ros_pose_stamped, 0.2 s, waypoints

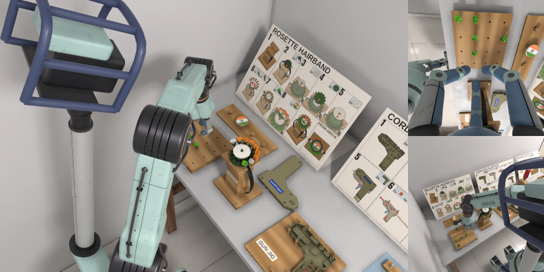R 342 294 950, 5 7 -100, 88 -47 1, 26, tips 0 -21 146, 18 11 146, -18 10 146. Base. Camera -145 -451 1959, 36 53 -76, 83 -56 0
pose: {position: {x: 0.3419, y: 0.2936, z: 0.9502}, orientation: {x: -0.856, y: -0.515, z: -0.038, w: 0.018}}
gripper: {position: 0.0258}
thumb: {thumb_x: 0.0000, thumb_y: -0.0209, thumb_z: 0.1463}
index: {index_x: 0.0180, index_y: 0.0106, index_z: 0.1464}
middle: {middle_x: -0.0183, middle_y: 0.0103, middle_z: 0.1463}
base: {forward: 0.0000, left: 0.0000, turn_left: 0.000}

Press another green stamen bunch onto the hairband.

pose: {position: {x: 0.3427, y: 0.3089, z: 0.9052}, orientation: {x: -0.863, y: -0.505, z: -0.006, w: 0.003}}
gripper: {position: 0.0262}
thumb: {thumb_x: 0.0000, thumb_y: -0.0211, thumb_z: 0.1463}
index: {index_x: 0.0182, index_y: 0.0108, index_z: 0.1465}
middle: {middle_x: -0.0184, middle_y: 0.0102, middle_z: 0.1460}
